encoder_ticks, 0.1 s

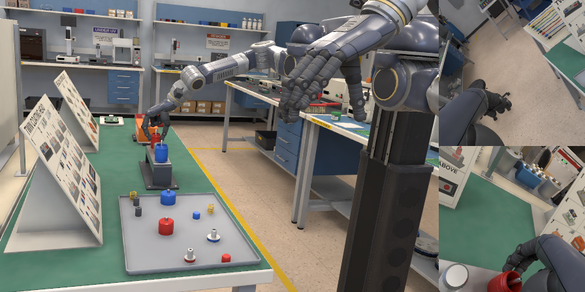R joints 85 92 -107 97 62 -44 48, 477 -462 975, 0 0 -100, 93 -36 0, 24, tips 14 26 124, 24 65 125, 6 66 125, -10 43 56, -22 41 51. L joints 94 89 -45 111 95 -97 18, 361 379 1226, 0 0 -100, -100 0 0, 96, tips 15 12 123, 21 -106 124, 4 -106 125, -13 -107 122, -28 -104 102. Torso joints 637. Base. Camera 663 867 1314, -29 -92 -26, -96 28 8
3012,3093,826,3146,2749,1547,2599,24,14,26,124,24,65,125,6,66,125,-10,43,56,-22,41,51,3113,3064,1538,3315,3124,943,2255,96,15,12,123,21,-106,124,4,-106,125,-13,-107,122,-28,-104,102,637,0,0,2048

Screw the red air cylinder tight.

2952,3064,850,3164,2616,1347,2914,10,20,53,115,22,51,120,6,53,119,-11,43,55,-21,41,51,3113,3064,1537,3315,3124,943,2255,96,15,12,123,21,-106,124,4,-106,125,-13,-107,122,-28,-104,102,637,0,0,2048
